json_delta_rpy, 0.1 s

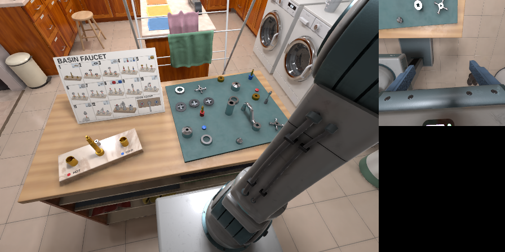R 250 -362 334, 0 0 -100, 7 -100 0, 110. Base. Camera -4 136 682, 58 -11 -80, -19 -98 0

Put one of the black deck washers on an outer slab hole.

{"arm": {"position": {"x": 17.1, "y": 16.1, "z": -8.1}, "rotation": {"roll": 0.0, "pitch": 0.1, "yaw": 2.3}, "grip": 0.65}}
